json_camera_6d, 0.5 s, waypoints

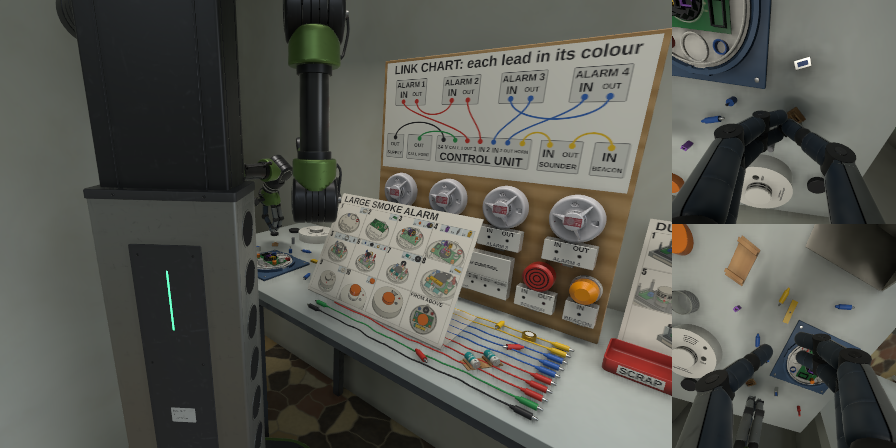R -66 -34 1230, -2 96 27, -22 26 -94, 24, tips 0 -21 146, 12 20 147, -12 20 147. L -239 12 1385, 5 96 27, -76 -14 64, 0, tips 0 6 145, 12 -5 146, -12 -7 147. Base. Camera 474, 1 -96 -27
{"right": {"position": [-0.066, -0.034, 1.230], "rotation": [0.975, 0.076, -0.208, -0.221, 0.263, -0.939], "gripper": 0.024, "thumb": [0.000, -0.021, 0.146], "index": [0.012, 0.020, 0.147], "middle": [-0.012, 0.020, 0.147]}, "left": {"position": [-0.239, 0.012, 1.385], "rotation": [-0.652, 0.233, -0.721, -0.756, -0.137, 0.640], "gripper": 0.000, "thumb": [0.000, 0.006, 0.145], "index": [0.012, -0.005, 0.146], "middle": [-0.012, -0.007, 0.147]}, "base": [0.000, 0.000, 0.000]}

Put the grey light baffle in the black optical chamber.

{"right": {"position": [-0.066, -0.034, 1.229], "rotation": [0.975, 0.075, -0.208, -0.221, 0.264, -0.939], "gripper": 0.024, "thumb": [0.000, -0.021, 0.146], "index": [0.012, 0.020, 0.147], "middle": [-0.012, 0.020, 0.147]}, "left": {"position": [-0.226, 0.049, 1.247], "rotation": [-0.922, 0.124, -0.366, -0.384, -0.201, 0.901], "gripper": 0.000, "thumb": [0.000, 0.005, 0.144], "index": [0.012, -0.004, 0.146], "middle": [-0.012, -0.004, 0.146]}, "base": [0.000, 0.000, 0.000]}
